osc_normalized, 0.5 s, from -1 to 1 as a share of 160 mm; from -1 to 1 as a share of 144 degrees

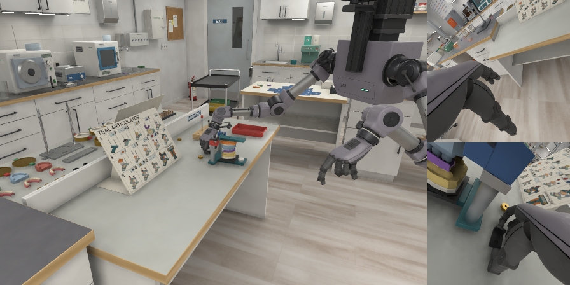R 613 -427 -2, 0 0 -100, 87 50 0, 28, tips 15 17 109, 24 76 110, 5 44 74, -11 40 66, -27 38 59. L 470 360 214, 0 0 -100, -98 17 0, 96, tips 15 10 124, 26 -103 125, 5 -104 125, -11 -40 66, -27 -37 59. Base. Camera 1119 964 650, -33 -87 -37, -93 36 0

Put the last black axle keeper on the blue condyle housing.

[0.000, 0.000, 0.000, 0.000, 0.000, 0.000, 0.57, 0.006, 0.017, -0.002, 0.004, -0.013, 0.001, 0.000, 0.000, 0.000, 0.000, 0.000, 0.000, 0.000, 0.000, 0.000, 0.000, 0.000, 0.000, 0.000, 0.000, 0.000, -1.00, 0.000, 0.000, 0.000, 0.000, 0.000, 0.000, 0.000, 0.000, 0.000, 0.000, 0.000, 0.000, 0.000, 0.000, 0.000, 0.000, 0.000, 0.000]
